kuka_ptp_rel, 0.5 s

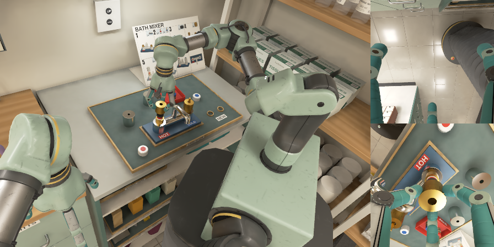R joints 117 55 -113 115 -107 100 -140, 436 -284 169, 0 1 -100, 97 -25 -1, 36, tips 0 -26 147, 23 13 146, -22 13 146. L joints 115 54 -88 121 -110 126 -64, 379 247 271, 0 0 -100, 0 -100 0, 142, tips 0 82 147, 71 -41 147, -71 -41 147. Torso joints 376. Base. Camera 115 401 818, 21 -69 -69, -90 -42 14

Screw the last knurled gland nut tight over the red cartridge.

R: PTP_REL {A1 -0.07, A2 0.04, A3 -0.09, A4 -0.06, A5 0.07, A6 -0.09, A7 -0.72}
R: GRIP(21.5)
L: PTP_REL {A1 0.02, A2 0.00, A3 0.04, A4 0.08, A5 0.03, A6 0.01, A7 0.09}
